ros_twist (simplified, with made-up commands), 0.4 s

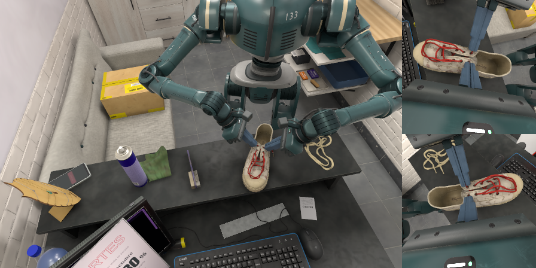R 436 -19 77, 8 64 -77, 99 -14 -1, 0. L 442 37 74, -7 -63 -77, -99 10 0, 0. Base. Camera 951 -30 785, -59 -19 -79, -20 98 -9

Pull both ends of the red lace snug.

right_twist: {linear: {x: 0.000, y: 0.000, z: 0.000}, angular: {x: 0.00, y: 0.00, z: 0.00}}
right_gripper: {position: 0.000}
left_twist: {linear: {x: 0.000, y: 0.000, z: 0.000}, angular: {x: 0.00, y: 0.00, z: 0.00}}
left_gripper: {position: 0.000}
cmd_vel: {linear: {x: 0.000, y: 0.000}, angular: {z: 0.000}}
